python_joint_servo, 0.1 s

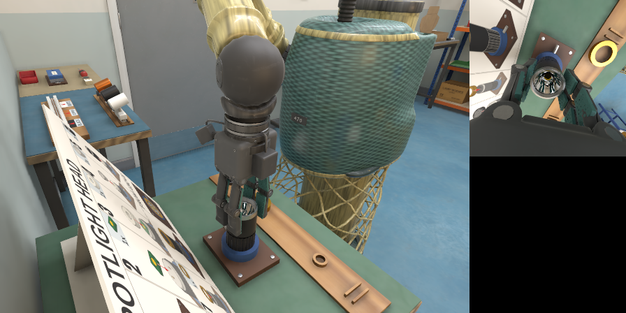R joints 134 -5 54 90 142 62 152, 654 247 99, 0 0 -100, -100 -6 0, 49. Torso joints 457. Camera 904 517 420, -56 -66 -51, -77 63 3
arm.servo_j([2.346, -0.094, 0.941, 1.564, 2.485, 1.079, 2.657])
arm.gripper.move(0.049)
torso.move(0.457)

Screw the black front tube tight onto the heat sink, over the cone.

arm.servo_j([2.349, -0.096, 0.939, 1.571, 2.477, 1.072, 2.655])
arm.gripper.move(0.062)
